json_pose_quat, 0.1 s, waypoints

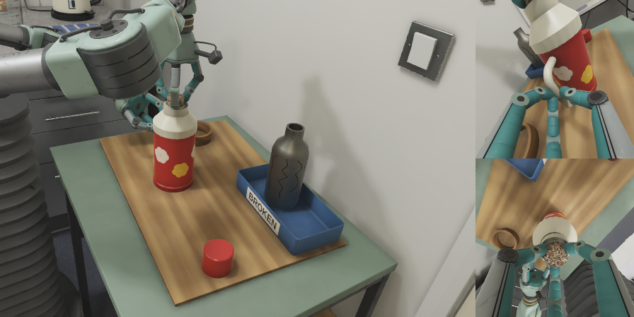R 483 -279 235, 0 0 -100, -100 4 0, 29, tips 0 -21 145, 21 13 145, -19 11 146. L 498 -178 107, 30 -91 -27, -95 -31 0, 5, tips 0 17 145, 8 -5 145, -2 -5 143. Base. Camera 83 -1006 622, 53 65 -54, 81 -57 11
{"right": {"position": [0.483, -0.279, 0.235], "rotation": [0.001, -0.692, 0.722, 0.002], "gripper": 0.029, "thumb": [0.000, -0.021, 0.145], "index": [0.021, 0.013, 0.145], "middle": [-0.019, 0.011, 0.146]}, "left": {"position": [0.498, -0.178, 0.107], "rotation": [0.355, 0.646, -0.469, 0.487], "gripper": 0.005, "thumb": [0.000, 0.017, 0.145], "index": [0.008, -0.005, 0.145], "middle": [-0.002, -0.005, 0.143]}, "base": [0.000, 0.000, 0.000]}

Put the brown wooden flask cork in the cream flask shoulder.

{"right": {"position": [0.483, -0.279, 0.239], "rotation": [0.001, -0.691, 0.722, 0.002], "gripper": 0.032, "thumb": [0.000, -0.023, 0.145], "index": [0.023, 0.014, 0.146], "middle": [-0.021, 0.013, 0.146]}, "left": {"rotation": [0.354, 0.645, -0.470, 0.489], "gripper": 0.011, "thumb": [-0.002, -0.006, 0.132], "index": [-0.001, 0.017, 0.133], "middle": [0.015, 0.008, 0.127]}}
